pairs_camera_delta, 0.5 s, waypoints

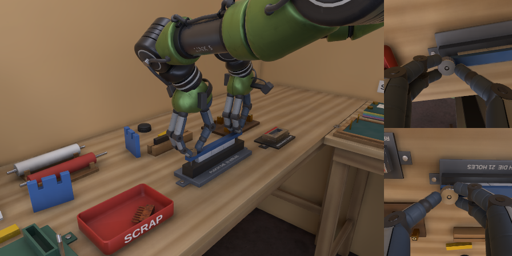R 122 -8 793, -1 93 37, -58 30 -76, 17, tips 0 -18 145, 12 16 146, -12 17 146. L 0 43 665, -1 93 37, 83 -20 52, 17, tips 0 18 144, 12 -17 146, -12 -15 146. Base. Camera 368, 0 -93 -37

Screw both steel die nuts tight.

R: position x=+0 y=+0 z=-1 rotation rx=-0.6 ry=+70.2 rz=+28.0 grip=-15 thumb thumb_x=+0 thumb_y=+11 thumb_z=-4 index index_x=+0 index_y=-8 index_z=-3 middle middle_x=+0 middle_y=-9 middle_z=-3 | L: position x=+0 y=+0 z=-2 rotation rx=-0.3 ry=+64.9 rz=+25.8 grip=-15 thumb thumb_x=+0 thumb_y=-11 thumb_z=-4 index index_x=+0 index_y=+10 index_z=-3 middle middle_x=+0 middle_y=+8 middle_z=-3 | base forward=+0 left=+0 turn_left=+0.0
